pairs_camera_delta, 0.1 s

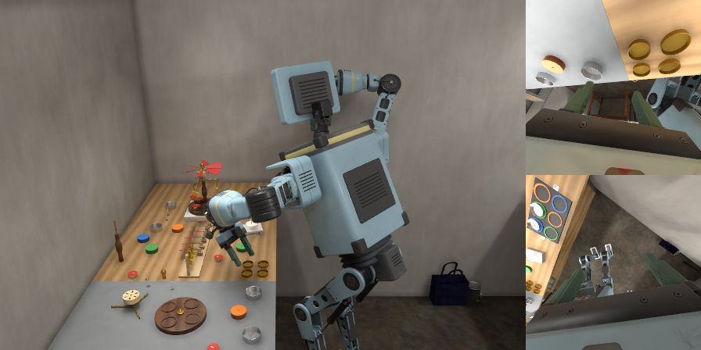R 284 -240 2133, 3 93 38, 73 -28 63, 110. L -66 301 1588, 51 86 1, 54 -33 77, 70. Base. Camera 1779, -3 -93 -38

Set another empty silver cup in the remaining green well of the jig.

R: position x=+0 y=+0 z=+0 | L: position x=+16 y=+27 z=-42 rotation rx=-1.2 ry=+0.0 rz=-1.7 | base forward=+0 left=+0 turn_left=+0.0
